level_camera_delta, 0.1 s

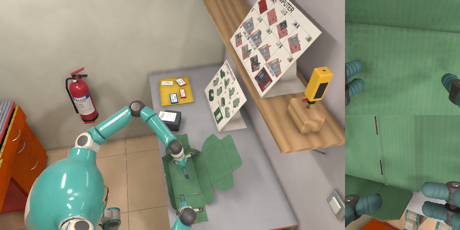R -13 1331 597, -9 84 54, 14 55 -82, 40, tips 0 -29 130, 12 27 131, -12 28 131. L 2 1365 844, 20 98 5, 22 1 -98, 90, tips 0 54 145, 12 -53 147, -12 -52 146. Base. Camera 1404, -4 73 68, 100 5 0

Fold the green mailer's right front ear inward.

R499500496503500502501t500500500i500500500m500500500 L502510500500500500500t500500500i500500500m500500500 B500500500
